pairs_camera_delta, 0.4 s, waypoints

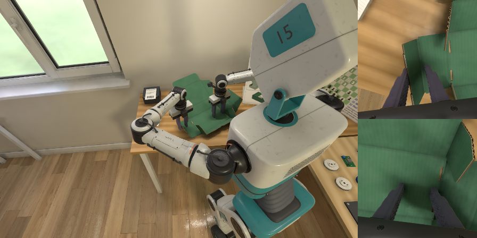R 258 -36 1184, 9 67 74, 86 -43 28, 58. L 24 44 1086, 9 67 74, 86 -43 28, 34. Base. Camera 1648, -9 -67 -74

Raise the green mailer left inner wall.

R: position x=+2 y=+10 z=+10 rotation rx=-0.2 ry=+0.1 rz=-0.1 | L: position x=+6 y=-4 z=+4 grip=-34 | base forward=+0 left=+0 turn_left=+0.0
